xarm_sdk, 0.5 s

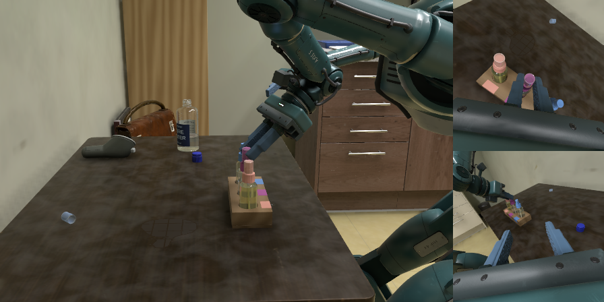R 399 -174 907, 23 94 -25, 97 -24 -1, 58. L 392 180 850, 60 45 -66, 68 -72 12, 17. Base. Camera 176 1017 1111, 29 -91 -29, -95 -30 0
right.set_servo_cartesian([399.4, -173.9, 907.3, -178.4, -75.6, 74.4])
right.set_gripper_position(450)
left.set_servo_cartesian([392.2, 179.7, 850.4, 169.8, -47.9, 50.9])
left.set_gripper_position(132)
base.move(0.0, 0.0, 0.0)

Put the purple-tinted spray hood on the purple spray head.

right.set_servo_cartesian([399.5, -174.1, 906.9, -178.3, -75.6, 74.3])
left.set_servo_cartesian([390.9, 174.1, 849.4, 182.8, -58.5, 40.6])
left.set_gripper_position(87)
base.move(-0.1, 0.1, 0.0)
